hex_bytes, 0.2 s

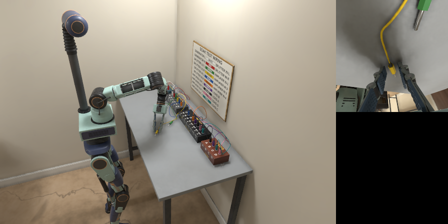R -81 1073 1449, -14 82 -56, 97 0 -24, 33. Base. Camera 1098, 0 54 84, 100 0 0

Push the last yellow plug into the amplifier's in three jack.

7F97FD7FF80980D7FCD4F800800800
